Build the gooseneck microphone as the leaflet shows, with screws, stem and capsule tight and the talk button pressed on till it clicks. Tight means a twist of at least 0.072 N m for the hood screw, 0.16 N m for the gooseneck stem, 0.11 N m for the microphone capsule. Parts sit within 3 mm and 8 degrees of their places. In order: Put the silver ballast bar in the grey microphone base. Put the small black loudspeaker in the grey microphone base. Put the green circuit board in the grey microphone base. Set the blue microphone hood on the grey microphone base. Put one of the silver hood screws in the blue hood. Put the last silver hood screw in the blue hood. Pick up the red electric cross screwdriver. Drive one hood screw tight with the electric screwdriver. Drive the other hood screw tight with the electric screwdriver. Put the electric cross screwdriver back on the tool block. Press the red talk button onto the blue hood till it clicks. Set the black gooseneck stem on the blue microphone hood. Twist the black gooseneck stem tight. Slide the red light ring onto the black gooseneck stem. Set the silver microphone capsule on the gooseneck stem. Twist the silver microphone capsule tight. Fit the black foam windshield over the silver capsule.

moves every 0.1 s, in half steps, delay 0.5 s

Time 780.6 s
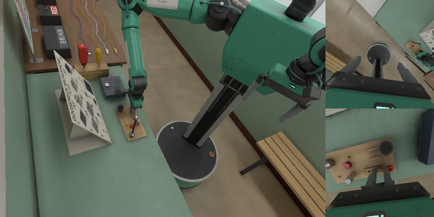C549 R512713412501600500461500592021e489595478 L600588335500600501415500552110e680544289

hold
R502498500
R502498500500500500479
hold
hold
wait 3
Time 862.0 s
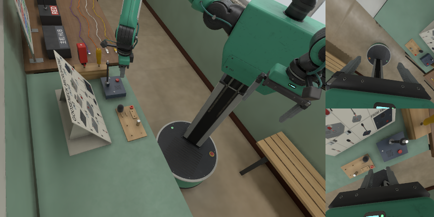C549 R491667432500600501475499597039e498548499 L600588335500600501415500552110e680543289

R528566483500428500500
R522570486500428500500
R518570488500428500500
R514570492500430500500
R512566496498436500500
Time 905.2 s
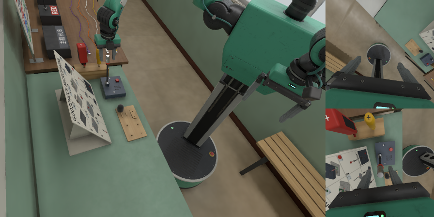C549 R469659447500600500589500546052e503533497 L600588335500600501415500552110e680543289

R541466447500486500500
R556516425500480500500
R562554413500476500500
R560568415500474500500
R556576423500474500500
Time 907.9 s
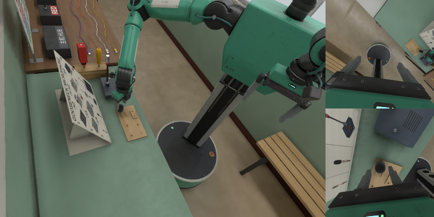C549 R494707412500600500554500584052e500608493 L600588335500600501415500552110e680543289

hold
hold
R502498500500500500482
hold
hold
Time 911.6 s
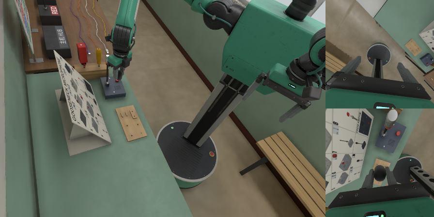C549 R486659424500600501556500583034e497549498 L600588335500600501415500552110e680543289

R490516518
R498508506502500500500
hold
hold
hold
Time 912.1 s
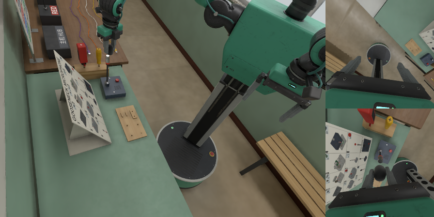C549 R470644447500600500558500581034e510527504 L600588336500600501415500552110e680543289

hold
hold
hold
hold
hold
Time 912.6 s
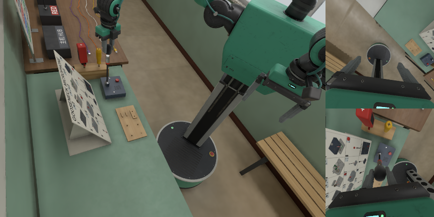C549 R469646448500600501558499581034e510528503 L600588335500600501415500552110e680543289

R502500500
R502504500
R500508500
R500510500
R500510500
R502508502
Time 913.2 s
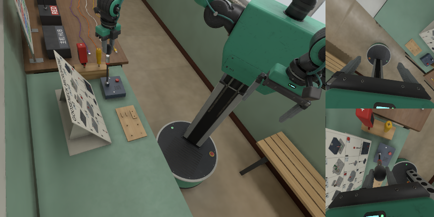C549 R469646448500600501558499581034e509528503 L600588335500600501415500552110e680543289

R502508502
R502508502
R504510500
R504510500
R502510500
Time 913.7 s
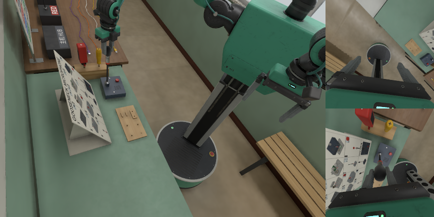C549 R469649448500600501558499581034e508530503 L600588335500600501415500552110e680543289

R502508502
R504508500
R504508500
R502510500
R502510502
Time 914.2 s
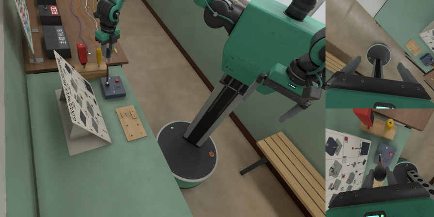C549 R469652448500600501558499581034e507532502 L600588335500600501415500552110e680543289

R504510502
R502510502
R502508500
R502508500
R502510500
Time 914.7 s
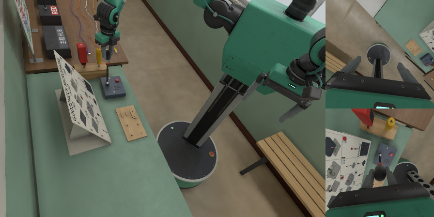C549 R469655448500600501558499581034e505534502 L600588335500600501415500552110e680543289

hold
hold
R504500500500500500526
hold
hold
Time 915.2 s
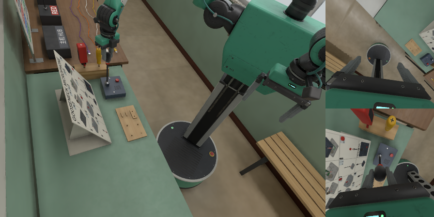C549 R469658448500600501558499581034e504536502 L600588335500600501415500552110e680543289

R502496502
hold
hold
hold
R502482500
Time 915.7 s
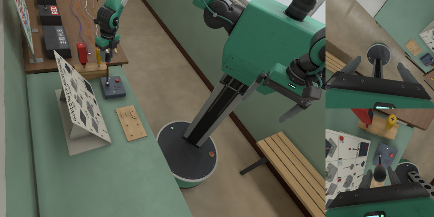C549 R469659448500600501558499581057e504537502 L600588335500600501415500552110e680543289

R502462500
R504430500
R506404500
R504392500
R504400502
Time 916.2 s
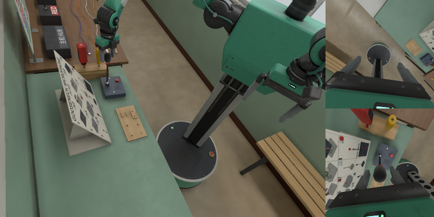C549 R469659448501600501558499581060e504537502 L600588335500600501415500552110e680543289

R504444502
R502490500
R500508500
R500504500
hold
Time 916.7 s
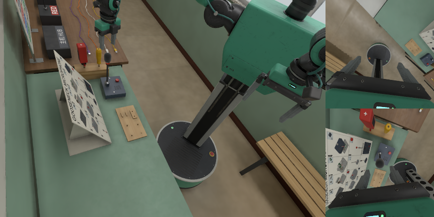C549 R469637448500600501558500581060e512524504 L600588335500600501415500552110e680543289

hold
hold
hold
hold
hold
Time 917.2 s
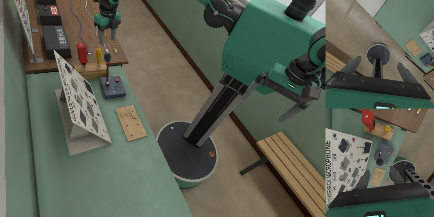C549 R468634448500600501558499581060e515522505 L600588335500600501415500552110e680543289

hold
hold
hold
hold
hold
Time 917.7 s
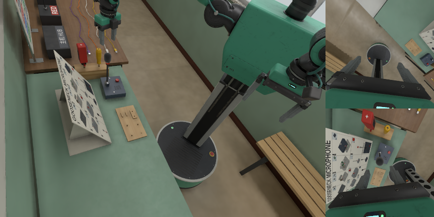C549 R468634448500600501558499581060e515522505 L600588335500600501415500552110e680543289

hold
hold
hold
hold
hold
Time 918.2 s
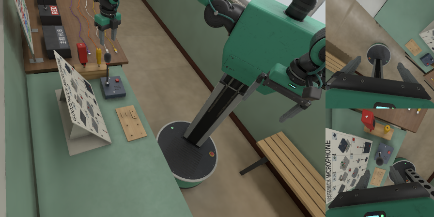C549 R469634448500600501558499581060e515522505 L600588335500600501415500552110e680543289

hold
hold
hold
hold
hold
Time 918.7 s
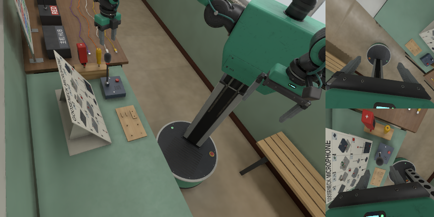C549 R468634448500600501558499581060e515522505 L600588335500600501415500552110e680543289

done
